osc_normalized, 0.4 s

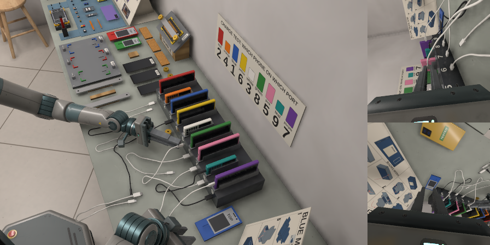R 593 -452 210, 51 14 -85, -26 96 0, 25. L 721 -76 111, 67 -74 -1, 0 1 -100, 11. Base. Camera 435 -801 1122, 26 60 -75, 92 -40 0

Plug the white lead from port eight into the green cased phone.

[0.002, 0.001, -0.001, 0.000, 0.000, 0.000, 0.61, 0.032, 0.004, 0.002, -0.013, -0.007, 0.008, 1.00, 0.000, 0.000, 0.000]
